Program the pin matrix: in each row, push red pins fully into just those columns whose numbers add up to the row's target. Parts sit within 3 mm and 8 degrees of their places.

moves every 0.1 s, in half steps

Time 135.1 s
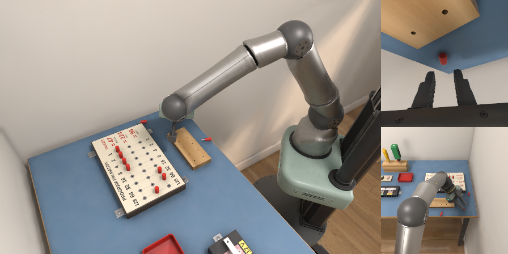C544 R493660432501571571400500501026e570578415

R502516500
R502530498
R500532498500498500500
R498524500
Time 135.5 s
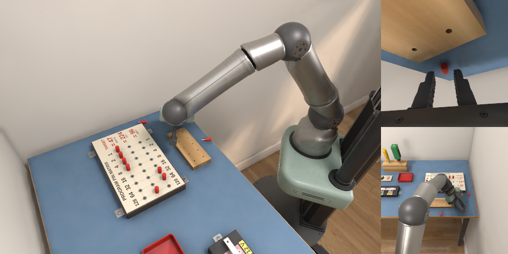C544 R494665432501571571400500501026e568579415

R500512500
R500504500
hold
R500500500500500500474
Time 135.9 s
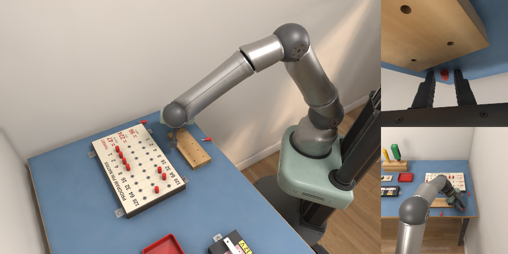C544 R493667432500571571400500501026e568580415

hold
R500500500
hold
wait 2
R499458496496500499500
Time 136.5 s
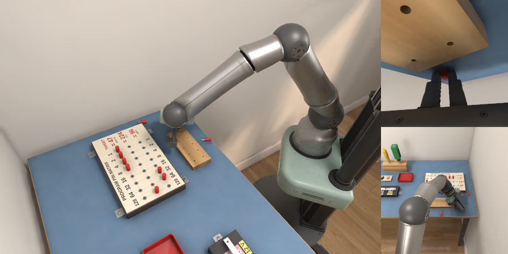C544 R494666432501571571400500501010e568580415

R497416483490500500500
R491412453471500500500
R483434423455498501500
R479458404443498500500
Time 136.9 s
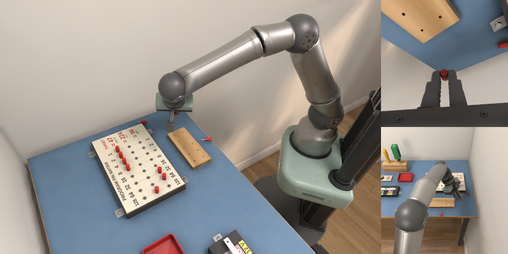C544 R491649419500586550400500500010e574575418

R478476397439498500500
R475488395437498499500
R478492391434498501500
R478496391433498500500
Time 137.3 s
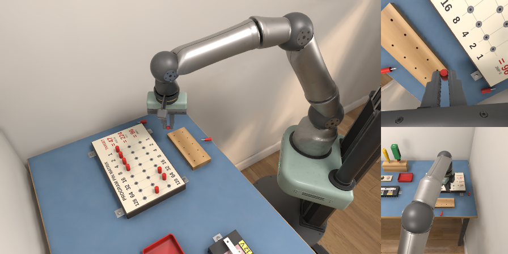C544 R486646396500600505400500498010e572576423

R477500393433498498500
R475504393435498499500
R476506391435498499500
R478508391433498498500
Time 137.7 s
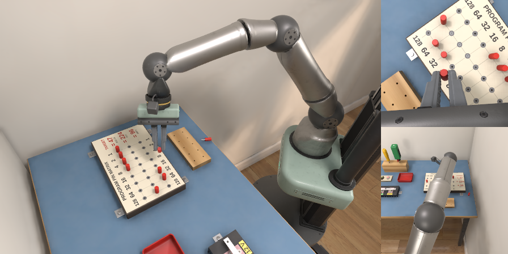C544 R481646373501591458400500496010e565580429

R478516397435498497500
R482532417447500497500
R486544440464500499500
R494536470480500500500
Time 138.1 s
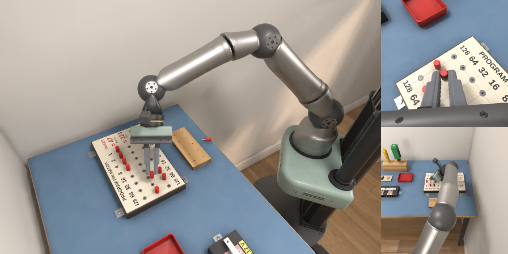C544 R478653357503571430400500495010e557589435

R498520489
hold
hold
hold
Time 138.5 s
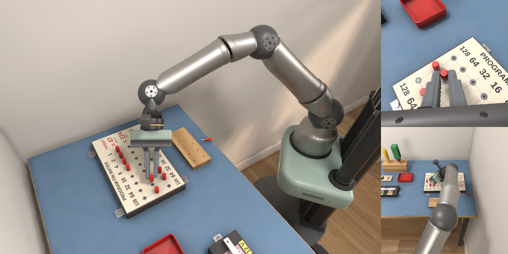C544 R478654356503570429400500495010e555590435

R502506502
R504512503
R502516500
R500520500
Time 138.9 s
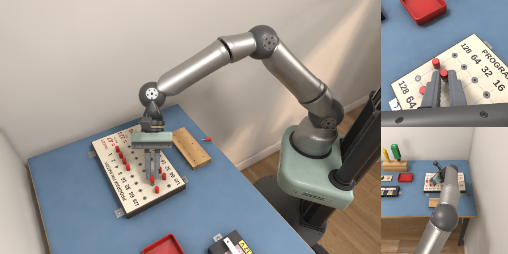C544 R478656356503570429400500495010e555591436

R500528500
R500536500
R500532500
hold
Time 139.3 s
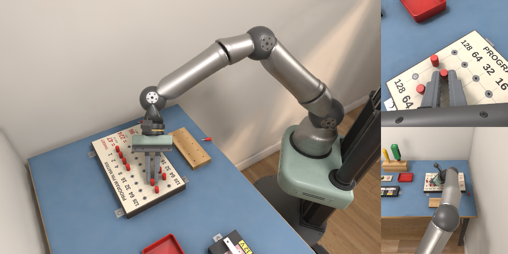C544 R478659356503569428400499495010e554592437

R500512502
R500502502
R500498502
hold
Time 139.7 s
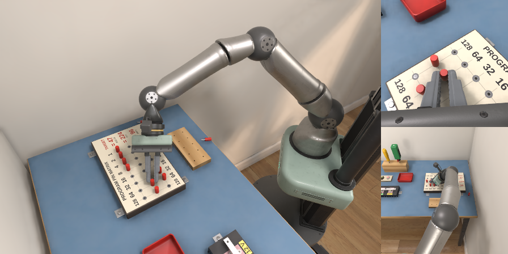C544 R478659356503570429400500495010e554592436

hold
R500498502502500500510
R500498502502500500508
hold
hold
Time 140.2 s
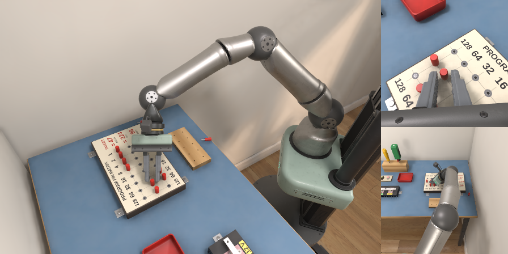C544 R478659357503571429400500495018e554592436

R498484508506494499500
R496458522514484501500
R492452541528470504500
R487470565543456509500
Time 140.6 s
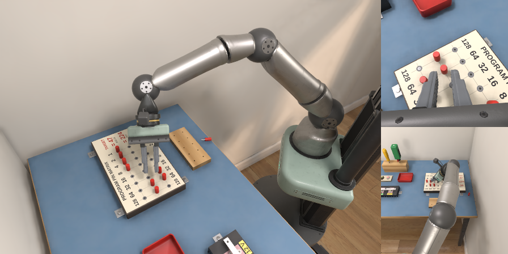C544 R477652362510578439401499483018e554592432

R482488578550446514508
R481496584553444521500
R483500582552444527500
R483498582549442530500
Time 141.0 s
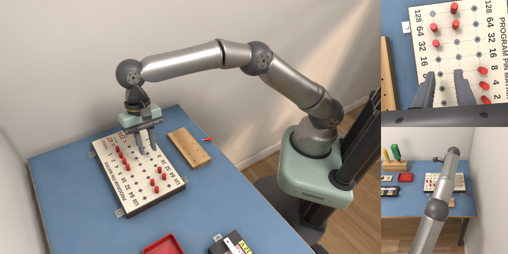C544 R473650379513597478417499445026e550597423

R481500584544442536500
R481502584539442541500
R481500584533444546500
R481502584529444549500
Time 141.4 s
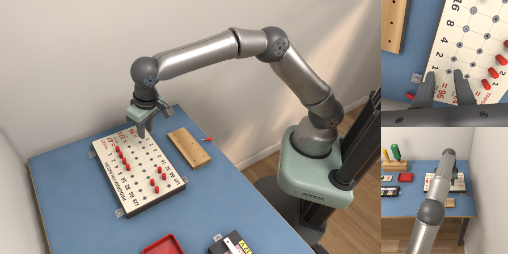C544 R468650397486599507448499415026e561584426

R481504584524444550500
R481504582520444553500
R481508582511444555500
R483512582505442554500
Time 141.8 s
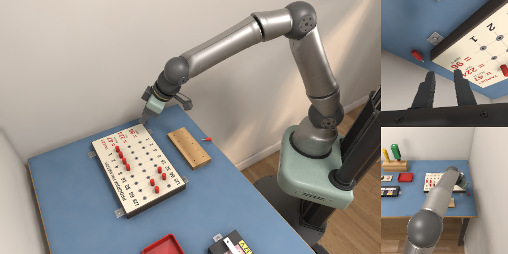C544 R464651415445583506489500401026e578571435

R485526571501450547500
R487544552498464538500
R492546531497478524500
R496526511
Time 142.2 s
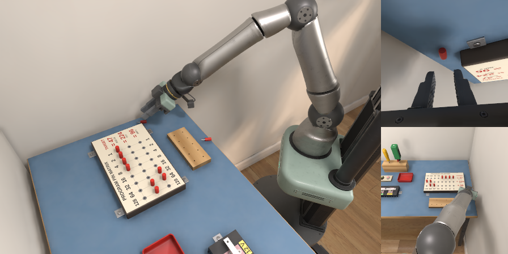C544 R462659427425565487518501402026e581572447

R500508502498498502500
hold
hold
hold
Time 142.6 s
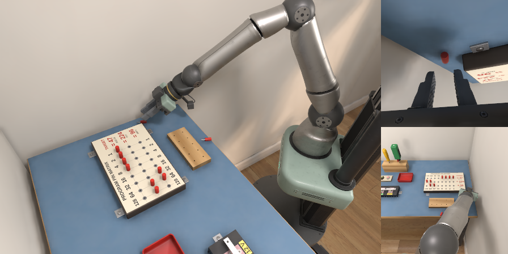C544 R462660427425564485519500402026e580572448

hold
R500514498
R500528498
R500532498
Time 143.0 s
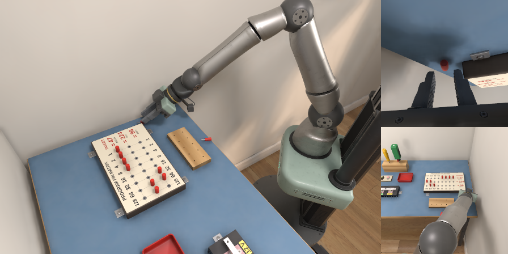C544 R462664427425564485519500402026e579573446

R500524502
R500514500
hold
R502500500
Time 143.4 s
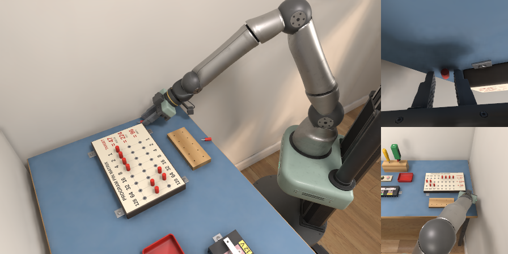C544 R462667427425564485519500402026e577573444

R502500500500498500474
R500500500
R500500502500500500500
R500500500
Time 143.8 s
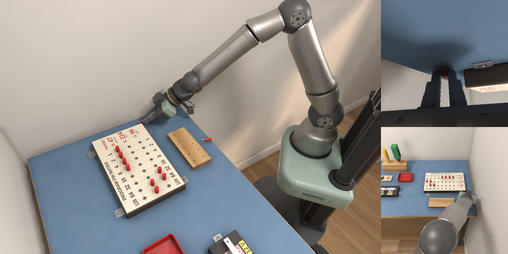C544 R462666427425564485520500402010e577573445

hold
hold
hold
R501458494501504496500
R501416486502512490500e538482514
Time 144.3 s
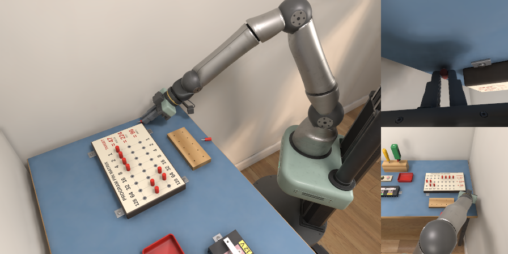C544 R462663427425565486519500402010e579572446

R506414462503528474500
R508438440501546457500
R514458423496556448500
R516476422492558447500
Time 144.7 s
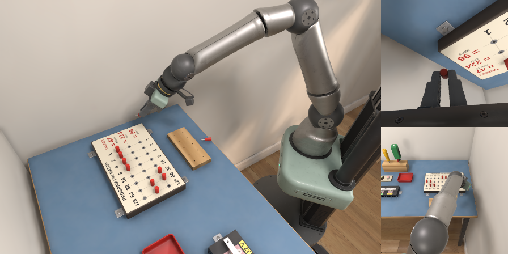C544 R464648416445583506488499401010e578572439

R515490419487558446500
R517492420480560447500
R517496420476560450500
R516498422471558453500
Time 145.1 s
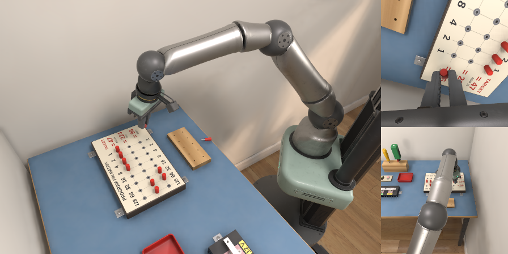C544 R467646398485599509445499416010e560586427

R516500424464558458500
R516502424459560463500
R516502424455560468500
R514504423453558472500
